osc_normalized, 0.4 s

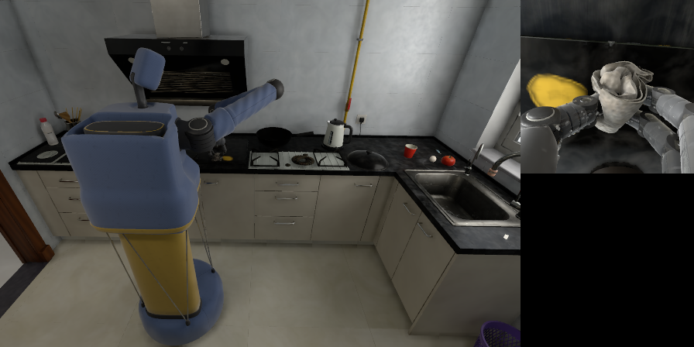R 638 -209 858, 16 1 -99, -1 100 1, 17, tips 0 -9 175, 15 35 176, -15 27 178. Base. Camera -1048 -523 1754, 85 0 -53, 1 -100 1

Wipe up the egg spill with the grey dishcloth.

[0.005, -0.342, -0.005, 0.000, 0.000, 0.000, 0.97, 0.000, 0.000, 0.000, 0.000, 0.000, 0.000, 0.000, 0.000, 0.000, 0.000, 0.000, 0.000]
